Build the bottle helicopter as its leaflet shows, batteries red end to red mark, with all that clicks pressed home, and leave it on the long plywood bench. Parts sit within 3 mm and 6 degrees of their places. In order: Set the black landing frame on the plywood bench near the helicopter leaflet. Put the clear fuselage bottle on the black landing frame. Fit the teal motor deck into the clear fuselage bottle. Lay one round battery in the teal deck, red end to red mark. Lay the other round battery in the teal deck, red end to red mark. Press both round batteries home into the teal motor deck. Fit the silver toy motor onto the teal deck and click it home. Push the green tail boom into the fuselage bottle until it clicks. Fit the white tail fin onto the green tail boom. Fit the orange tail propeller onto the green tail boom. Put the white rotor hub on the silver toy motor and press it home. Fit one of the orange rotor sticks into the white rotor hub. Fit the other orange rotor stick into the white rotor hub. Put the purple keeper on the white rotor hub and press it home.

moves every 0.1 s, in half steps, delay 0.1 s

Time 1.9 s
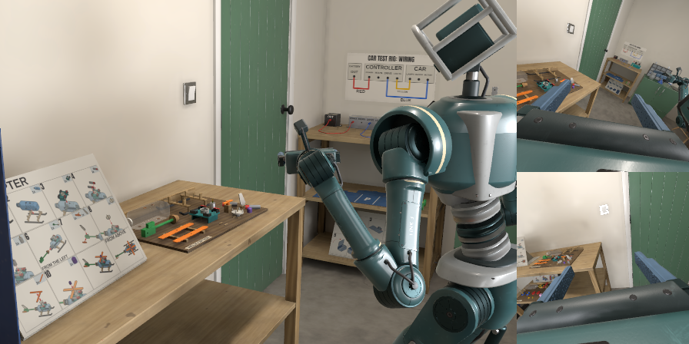C513 R647574726406507532532498595110e702623656 L534567583500508600600491501110e579622516

hold
L499504510497502501500
L494512527495506503500
L489522549490512505500
L484532571485516508500
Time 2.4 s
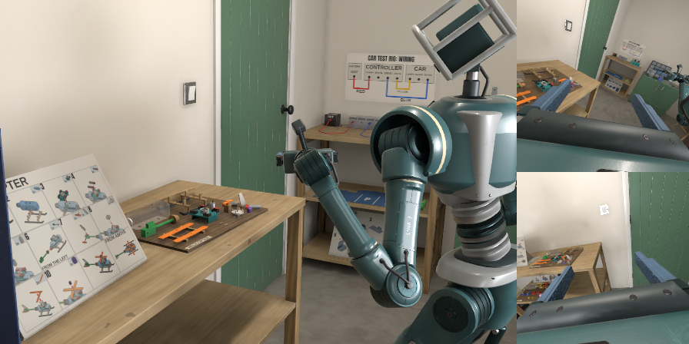C513 R648574726406507532532498595110e702623656 L533569587503510599600493498110e577622516

L484538587482518509500
L481542595481520509500
L480544598478522510500
L478544598477522512500
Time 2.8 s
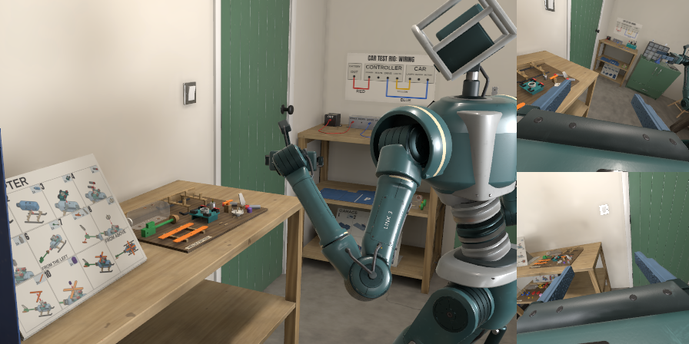C513 R647574726406507532532498595110e702623656 L530577606517524596599498483110e562617516

L478544598479522512500e400458534
L476544597480520511500e405460550
L476544597478520510500e412460567
L477544595478522510500e424466583
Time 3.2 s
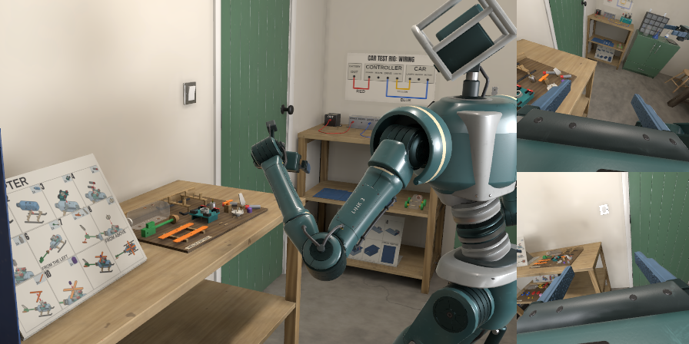C513 R647574726406507532532498595110e702623656 L525587627529540587594502467110e540609523

L475544595480522511500e438474600
L474544597480522511500e451480612
L476544597480522511500e461480620
L476544597480522511500e472474623
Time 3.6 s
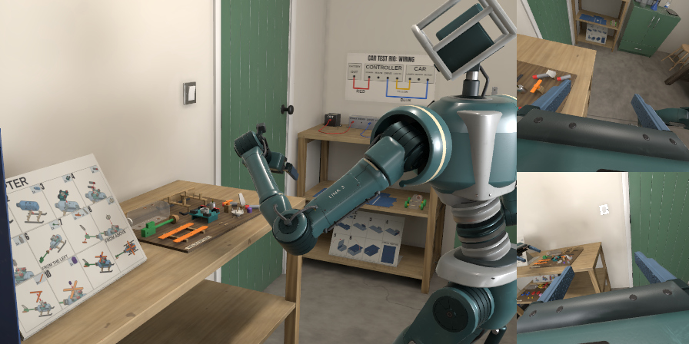C513 R647574726406507532532498595110e701623656 L520596647540556573587503451110e526603544

L478540592480520511500e482470618
L480536584482518509500
L484528566487514509500
L490518545492510506500
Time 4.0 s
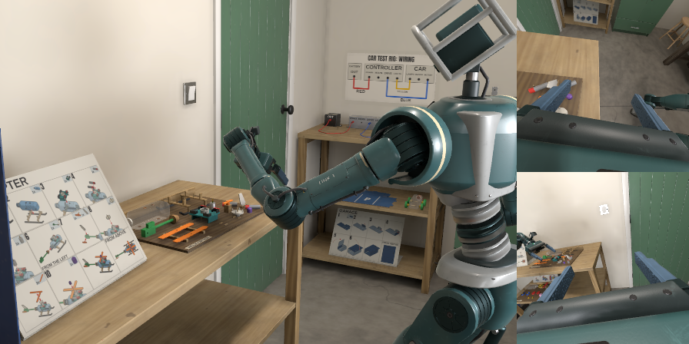C513 R647574726406507532532498595110e702623656 L516605666546568558578500438110e522596569

L494510525494506505500
hold
hold
hold
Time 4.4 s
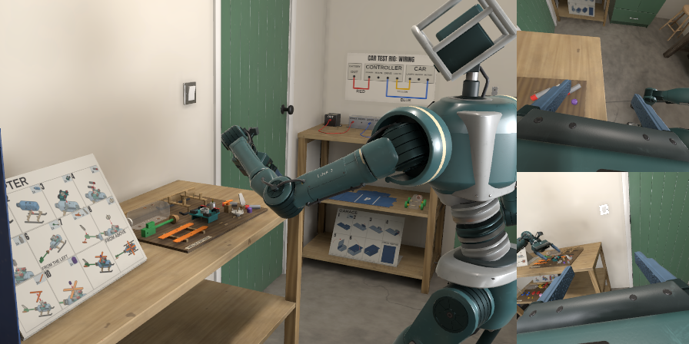C513 R647574726406507532532498595110e702623656 L515606671546571553576500435110e522592577

hold
B504500501
B513501504
B525503508
B538505512
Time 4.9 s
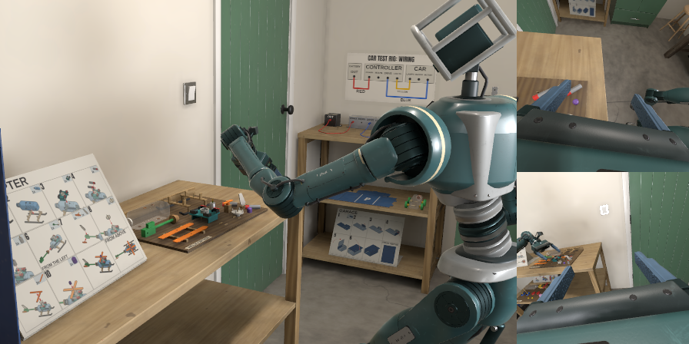C513 R646574727405507532532498595110e700623658 L513606671545571554576501435110e520592578

B549507515
B556507517
B561508519
B563508519
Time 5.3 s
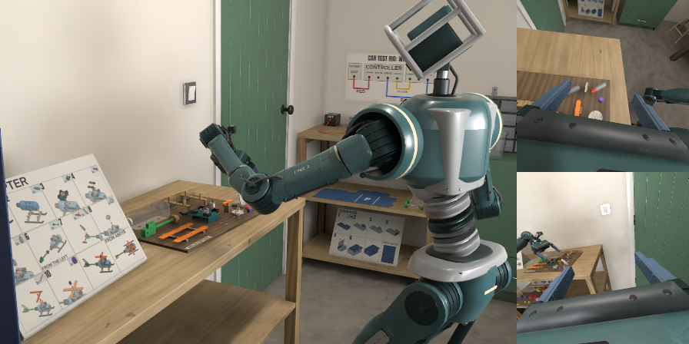C513 R624574740404507528528498596110e682623673 L494606679543571556579500439110e506592586

B562508519
B559508518
B553507517
B545506514
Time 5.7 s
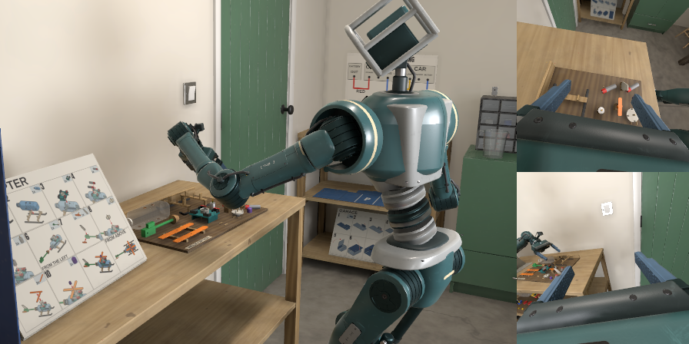C513 R595574757403507522522498598110e656623693 L468606688540571558582500443110e485592596

B534504511
B522503507
hold
hold
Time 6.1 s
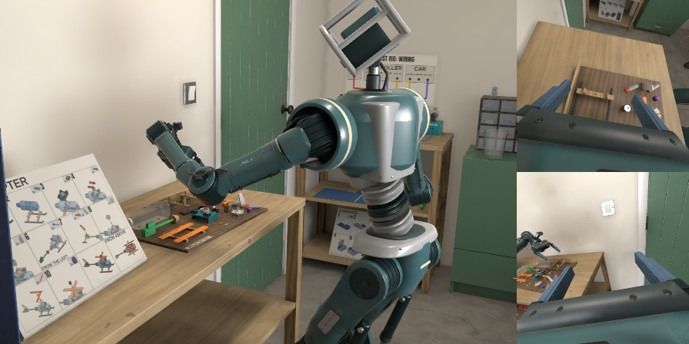C513 R576574767402507518518498598110e640623705 L452607693538571559584500446110e472592602

hold
hold
hold
hold
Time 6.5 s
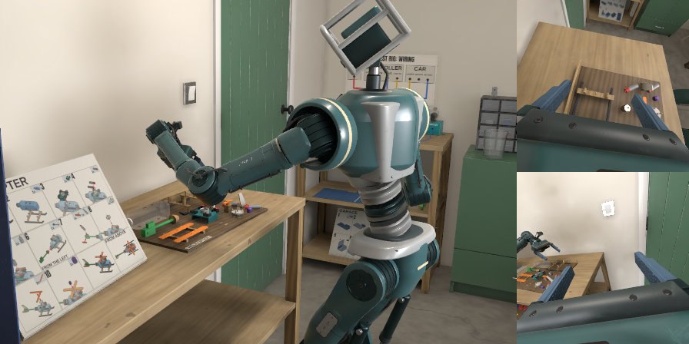C513 R577574766402507519519498598110e640623704 L453606693538571560584500446110e473592601

hold
L494516498500500500473
L488532498
L486538498500498500500
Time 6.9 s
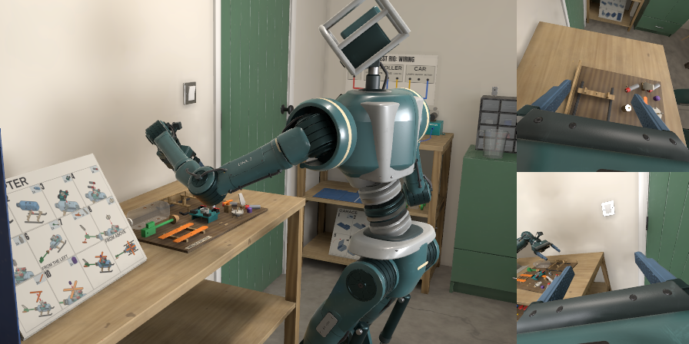C513 R577574766402507519519498598110e640623704 L453607693538571560584500446106e473593601

L488530498
L494518498
L498506499
hold
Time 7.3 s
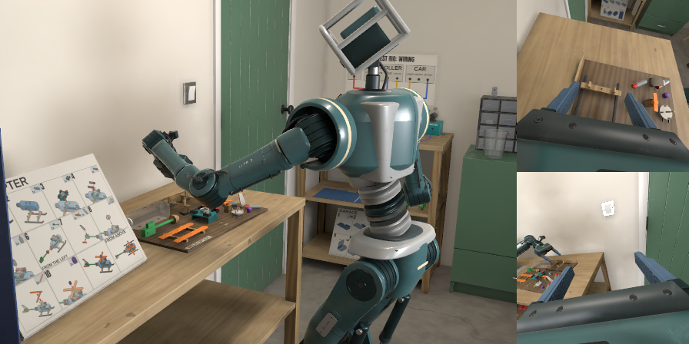C513 R577574766402507519519498598110e640623704 L450614692538571560585500447083e474594601

hold
hold
L506508508
L513518519500502500500
L521530527
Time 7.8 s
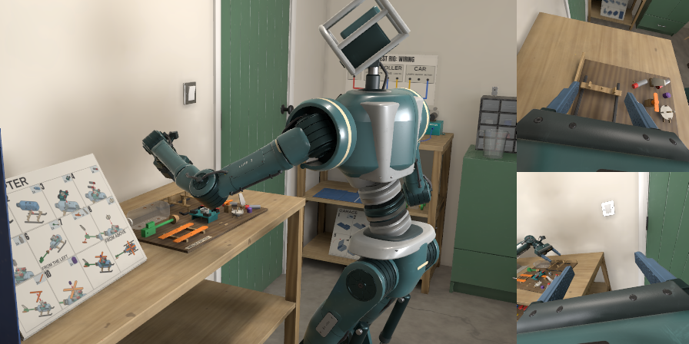C513 R577574766402507519519498598110e640623704 L451614693537571560585500447083e474594601

L522534530500502500500
L517536520
L507532511
L503528503
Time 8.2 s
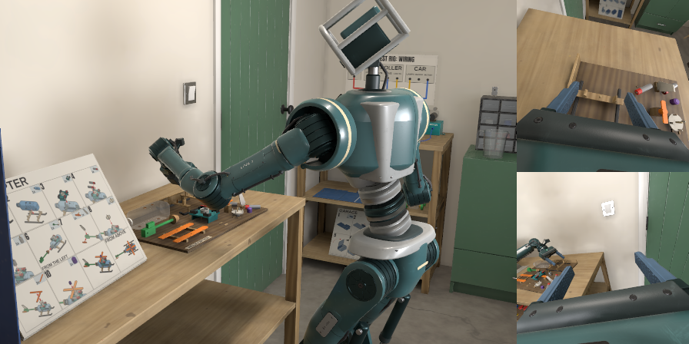C513 R577574766402507519519498598110e640623704 L455621698538571559584500445083e476597605

L500522500
L498514499
hold
hold
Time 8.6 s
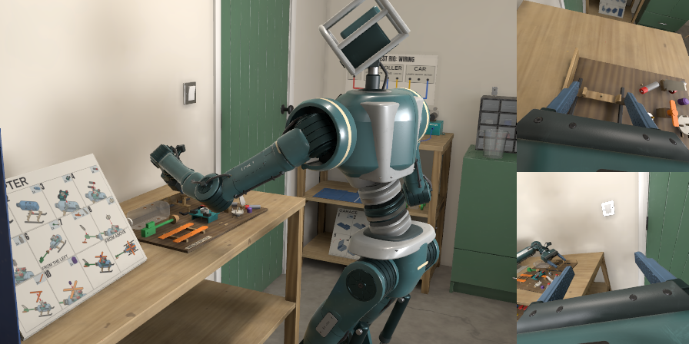C513 R577574766402507519519498598110e640623704 L455626699538571559584500445083e477598605

L500500500498500499494
hold
L500498500500500500494
hold
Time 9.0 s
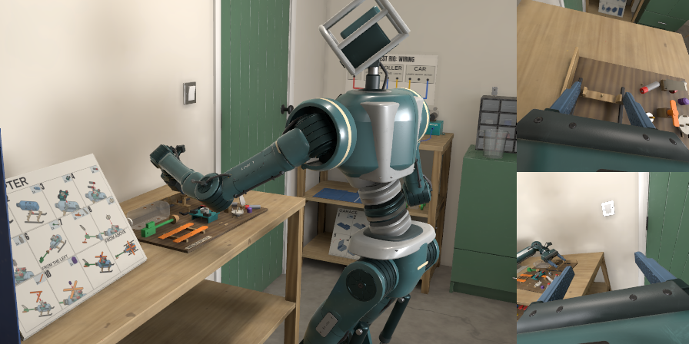C513 R577574766402507519519498598110e640623704 L455626699539571559584500445077e477598605

L500500500500500500494
hold
L500500500500500500494
hold
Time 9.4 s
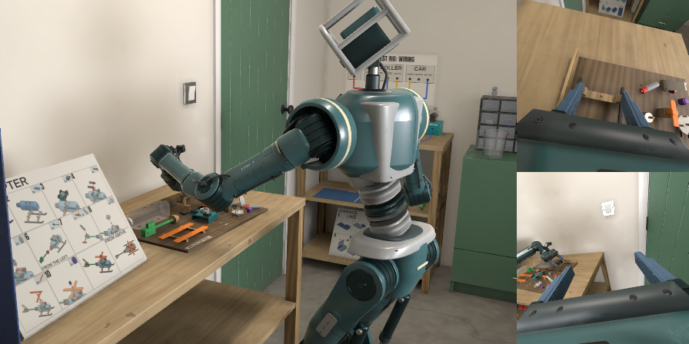C513 R577574766402507519519498598110e640623704 L455626699539571559584500445066e477598605

L500500500500500500494
hold
L500500500500500500494
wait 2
L500484500
L500466500
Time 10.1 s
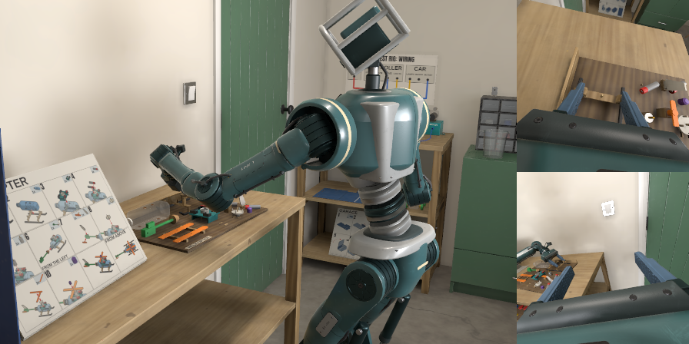C513 R577574766402507519519498598110e640623704 L455626699539571559584500445064e477598605

L501446503500494500500
L503434505500486500500
L503432511500470500500e498500487
L501440517501454498500
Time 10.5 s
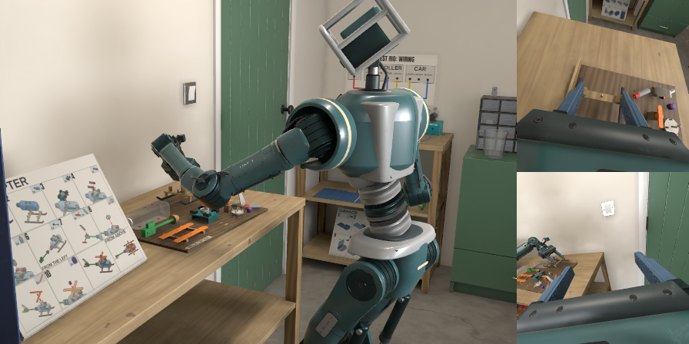C513 R577574766402507519519498598110e640623704 L455616699535571561587500450064e475595604

L502448520501446498500
L502450520500444500500
L502452520500444500500
L501450517501444498500e504500516
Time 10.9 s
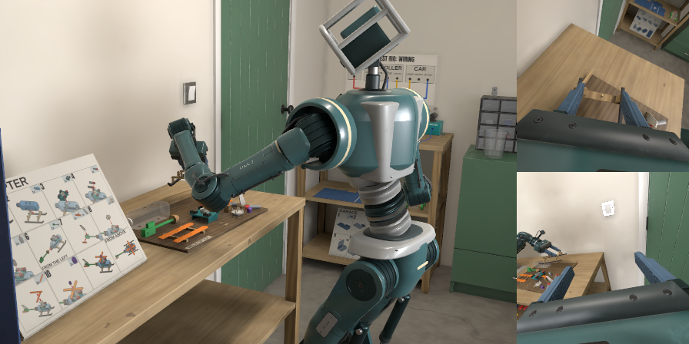C513 R577574766402507519519498598110e640623704 L455604703510571569599500485064e475596601

L502452515501446498500
L502452515501446498500
L500458513500450500500
L501466509500458500500
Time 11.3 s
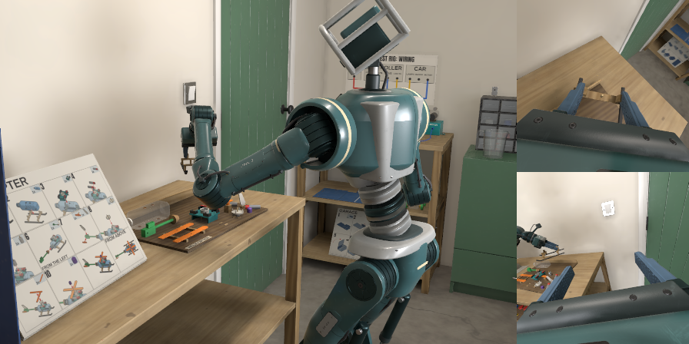C513 R577574766402507519519498598110e640623704 L455593707481571568596500527064e476595606

L502474507500470500500
L501482504500480500500
hold
hold
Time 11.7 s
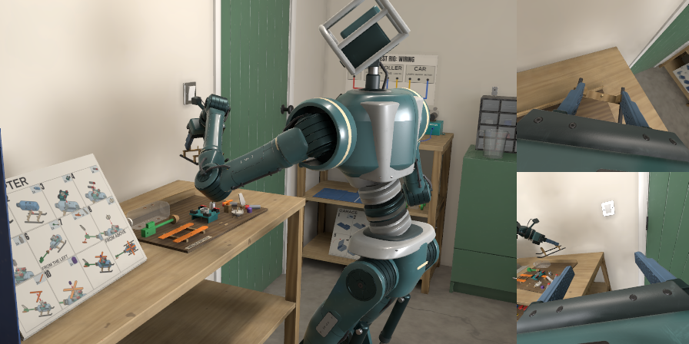C513 R577574766402507519519498598110e640623704 L456587708465570562587500549064e476593613

hold
L500500500 B499500503
B500500511
B500501524
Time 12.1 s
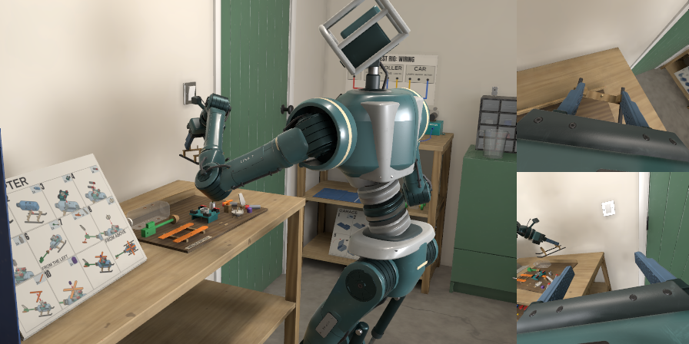C513 R576574766402507518518498598110e640623704 L455587707464570561586500551064e476592613

B501501537
B501501549
B501501558
B501502566
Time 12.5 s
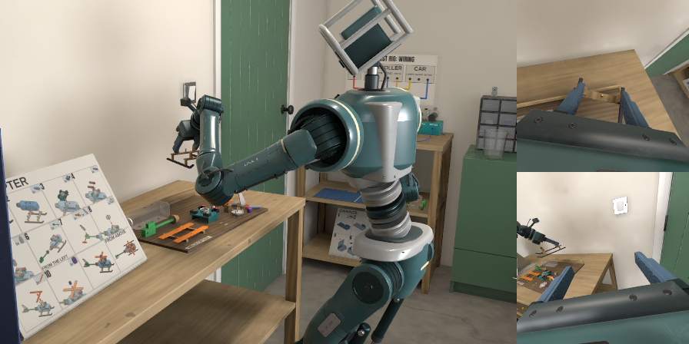C513 R558574764400507506506498600110e631623709 L446587691457570556580500560064e478592601

B501502571
B502502575
B502502576
B501502576
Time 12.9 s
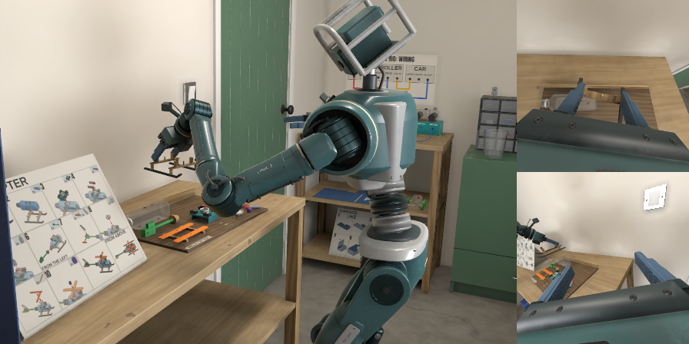C513 R528574754401507484484498599110e611623716 L434587658446570546565500576064e484592578

B501502572
B501502567
B501502559
B501501550
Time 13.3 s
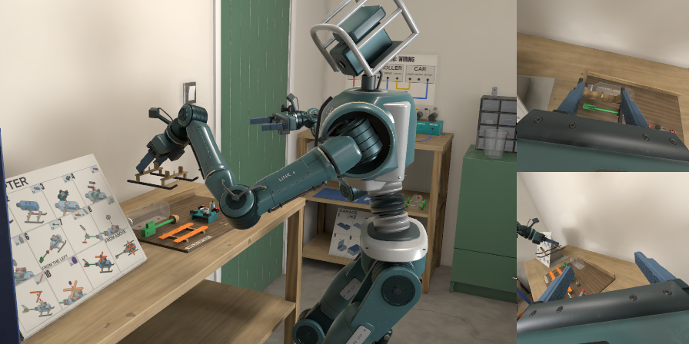C513 R501574738407507464464498593110e590623719 L429587625437570534547500588064e495592557

B501501539
B501500528
B500500515
hold
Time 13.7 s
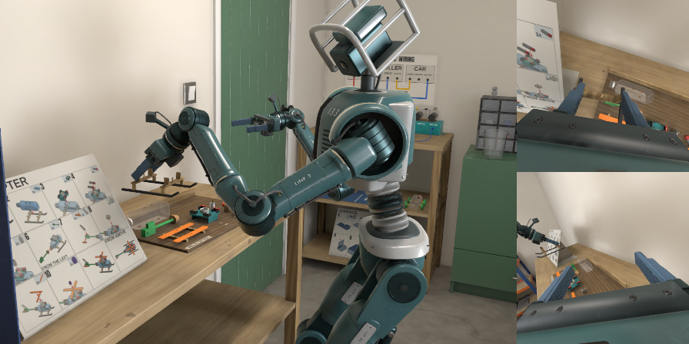C513 R489574728411507454454498589110e577623719 L429587607434570527537500593064e504592546

L502500501500498500500 B500500501
L500500500 B500500502
B500500504
B500501506
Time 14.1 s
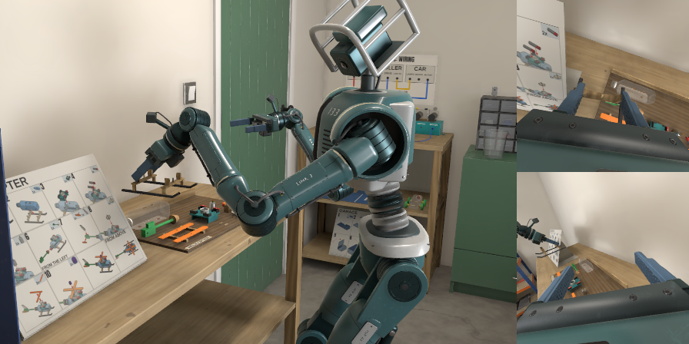C513 R488574727412507454453498588110e576623718 L429587606434570525536500593064e505593545

B500501508
B500500509
B501500510
B501500512
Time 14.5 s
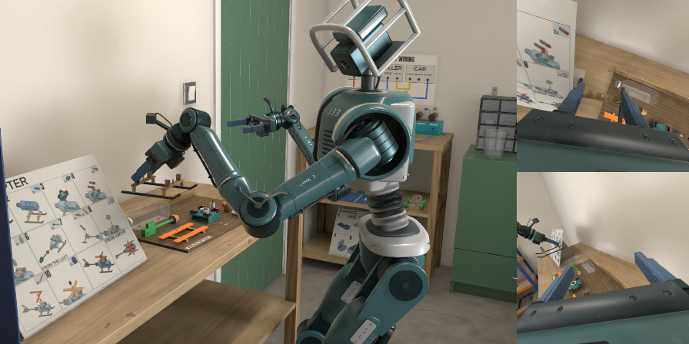C513 R486574725413507451451498587110e574623718 L430587603433570524534500594064e506593543

B500500513
B500500514
B500501514
B500501515
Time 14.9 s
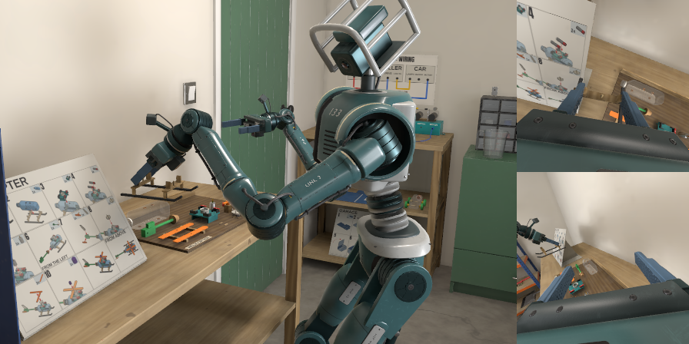C513 R482574721415507448448498585110e571623718 L431587596432570521530500595064e509593540

B500500516
B501500517
B501500517
B500501517
